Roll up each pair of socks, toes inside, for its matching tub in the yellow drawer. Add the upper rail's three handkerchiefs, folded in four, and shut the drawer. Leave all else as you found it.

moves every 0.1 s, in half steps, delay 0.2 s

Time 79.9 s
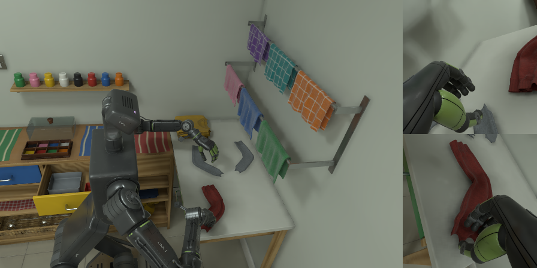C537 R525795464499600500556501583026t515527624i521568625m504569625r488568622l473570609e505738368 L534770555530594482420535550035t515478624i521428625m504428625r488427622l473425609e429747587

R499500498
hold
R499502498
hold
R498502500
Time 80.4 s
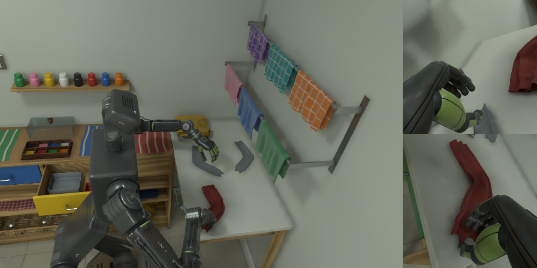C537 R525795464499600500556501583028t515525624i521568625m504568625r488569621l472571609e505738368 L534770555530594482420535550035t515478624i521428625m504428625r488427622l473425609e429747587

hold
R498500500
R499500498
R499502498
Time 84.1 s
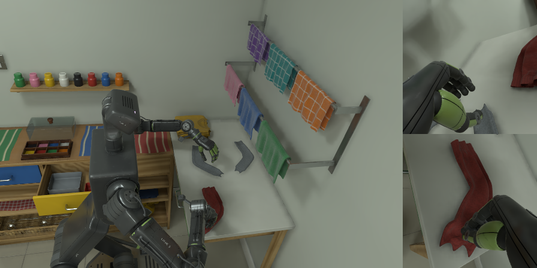C537 R526792465491599488557515581000t515546625i521552626m505545625r487547622l472549610e511736375 L534770555530594482420535550035t515478624i521428625m504428625r488427622l473425609e429747587

R506490510485500511500l500504500
R506492510485500509500
R504496507490500508500t500503499i500495499m500502501
R503496505493500504500t500503499i500496499
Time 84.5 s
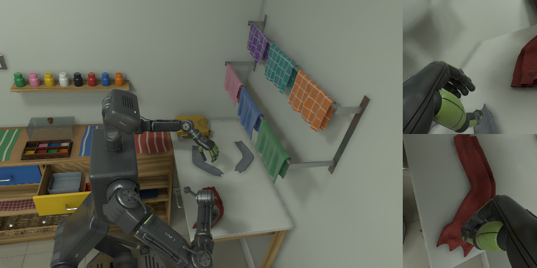C537 R527790467483595475554530578000t515544625i521553626m504548624r487550621l472551610e516734383 L534770555530594482420535549035t515478624i521428625m504428625r488427622l473425609e429747587

Rt500502499i500497499
Rt500501499
Rt500502499
Rt500503499
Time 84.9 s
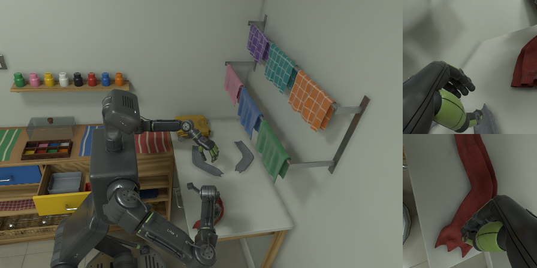C537 R528789468479593469553537576000t515543625i522552626m504549625r487551622l472553610e519733388 L534770555530594482420535549035t515478624i521428625m504428625r488427622l473425609e428747587

Ri499497499
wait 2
R500492492504498499500 L498498485501504502500
R499484485507498496500t500502499i500499499m500502500r500501500l500501500 L497498472503510503500
R501476478513500491500t500495499i500505500m500507500r500506500l500505500 L498498456503518503500
R503472470517500488500t500494500l501505500 L497500446505524505500
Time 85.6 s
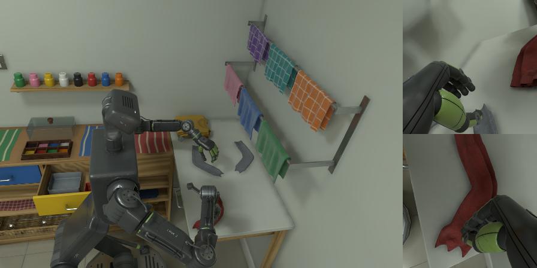C537 R528788467480593470553536577000t515542625i521552626m504549625r487551622l472553610e518733387 L534770554529594482421534550035t515478624i521428625m504428625r488427622l473425609e429747587

R504472466519500488500t500487500i501514501m500513501r500508499l500509500 L496500439504528507500
R504472466517500490500t500493501i500505500m500506501r500506500l500506499 L495500435504530507500
R504478468515500489500t500491500i500507499m500509500r500510500l501507500 L495502435505530505500
R505484470515500491500t500496500m500504500r500506501l500507500 L497504437507530506500
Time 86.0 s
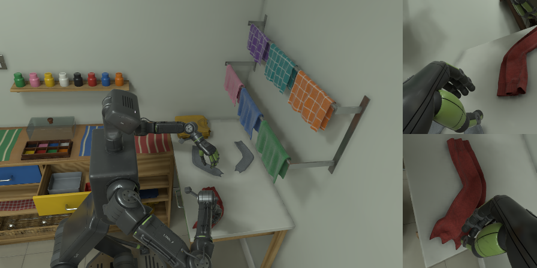C537 R529783462487597481555523580007t515536624i521559626m504558625r487557621l473559610e514731376 L533771543522596480429529564035t515478624i521428625m504428625r488427622l473425609e436749585

R505488470512500493500t501495500i500505500m500506500r500506500l500508500 L496504439507530506500
R509488471510500492500t501496500i500504500m500504500r500504500l500506500 L498504442507530504500
R509488473508500494500t500496500i500503500l500504500 L497504446507530504500
R510488476508500494500t500496500i500503500m500503500r500503500l500503500 L497504446507530504500
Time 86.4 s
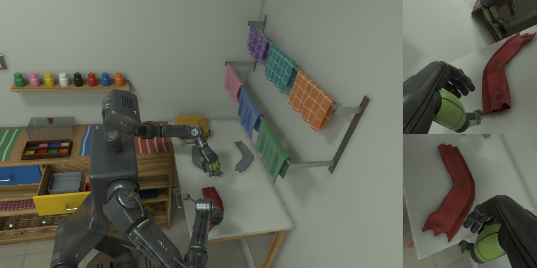C537 R531780456494599492556510582023t515528624i521566625m504566625r487566622l473568609e507729365 L532772530513597481445523580035t515478624i521428625m504428625r488427622l473425609e446750581

R510490476510500494500 L497504446507530504500
R510492476508500494500t500498500i500502500m500502500r500502500l500502500 L497506446508530502500
R510492476507500496500 L497506446508530502500
R510492476507500496500t500499500i500501500m500501500r500501500l500501500 L495506445508530502500
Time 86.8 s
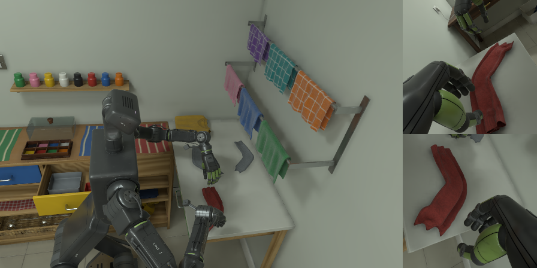C537 R534778451499600499557502582032t515523624i521570625m504570625r487570621l473573609e501726358 L532773518506599485464516592035t515478624i521428625m504428625r488427622l473425609e457751576

R512494476507500496500r500501500 L496508443506530501500
R512496476507500496500 L494508441506530501500
R513498474508500494500 L493510438506530500500
R511496474508500494500 L491510436506530500500
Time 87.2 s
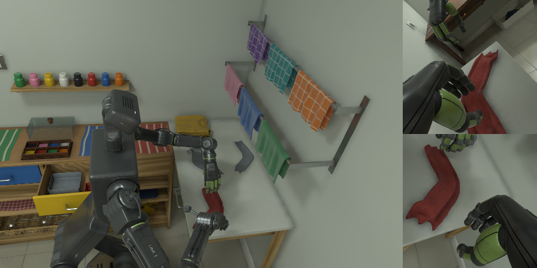C537 R537776446503600504556495582034t515522624i522571625m504571625r487572621l472574609e496723352 L531775506501599490486511598035t515478624i521428625m504428625r488427622l473425609e467751568

R511496474510498494500 L490512434506532500500
R511498474510498494500 L488514433506532500500
R511500474507498496500 L486518431506530500500
R510498476507498496500 L484518430505530497500t500499500i500501500r499501500l500501500
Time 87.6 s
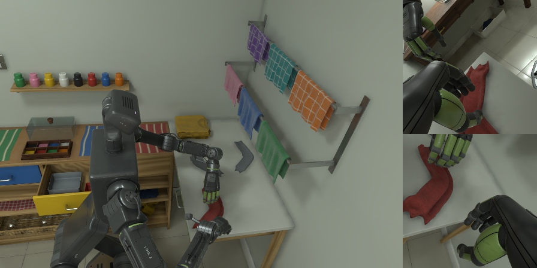C537 R540776440507599511556487582034t515522624i522571625m504571625r487572622l472574609e491720348 L530778492499600495509505599035t515478624i521428625m504428625r488427622l473425609e476751558

R512498476507498496500 L482520430505530497500
R510498476507496496500 L482520432505530497500
R508500477507496496500 L483520434505528497500
R507500481505496495500 L485518443505524497500
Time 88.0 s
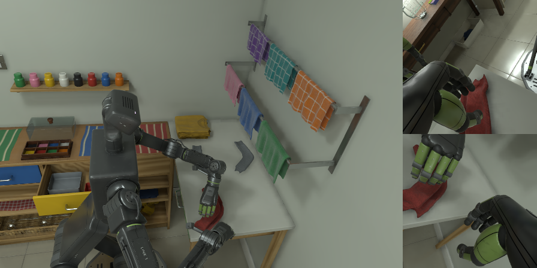C537 R543776435510598517554480582034t515522624i522571625m504571625r487572622l472574609e486717345 L527783477499600500532501595034t515478624i521429625m504428625r487428622l473426609e483750546

R508498485503498497500 L486514455502520499500t500501500
R504496491503498497500 L489510468500514498500
R501496496 L494504484500506498500
hold
